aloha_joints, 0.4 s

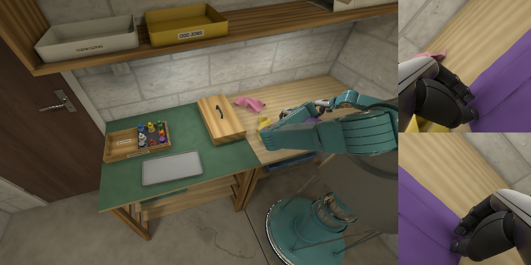R joints 26 32 -47 104 9 -70 51, 473 -173 821, 0 0 -100, 100 0 0, 7, tips 15 36 125, 21 58 125, 4 57 125. L joints 47 17 -76 93 8 -77 75, 470 32 821, 0 0 -100, -100 0 0, 6, tips 15 -36 125, 21 -57 126, 4 -58 126. Torso joints 361. Base. Camera -122 687 1609, 65 -14 -75, -28 -96 -6
[0.812, 0.294, -1.331, 1.616, 0.148, -1.352, 1.301, 0.07, 0.015, -0.036, 0.125, 0.021, -0.057, 0.126, 0.004, -0.058, 0.126, 0.457, 0.551, -0.824, 1.811, 0.149, -1.225, 0.896, 0.07, 0.015, 0.036, 0.125, 0.021, 0.058, 0.125, 0.004, 0.057, 0.125, 0.361, 0.000, 0.000, 0.000]

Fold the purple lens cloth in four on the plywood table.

[0.817, 0.290, -1.327, 1.599, 0.153, -1.342, 1.294, 0.16, 0.015, -0.032, 0.125, 0.021, -0.062, 0.126, 0.004, -0.063, 0.125, 0.465, 0.546, -0.823, 1.796, 0.154, -1.219, 0.889, 0.17, 0.015, 0.031, 0.125, 0.021, 0.063, 0.126, 0.004, 0.062, 0.125, 0.361, 0.000, 0.000, 0.000]
